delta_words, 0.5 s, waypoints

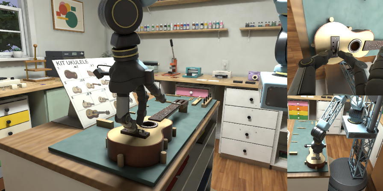R -19 191 523, 12 97 22, 45 -25 86, 13, tips 0 -19 176, 30 125 157, 0 17 178, -30 122 159. Base. Camera 307, 0 22 98, 100 -1 0

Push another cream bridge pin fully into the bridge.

R right 7 up 4 away 16 open 1t500500500i500500500r500503497
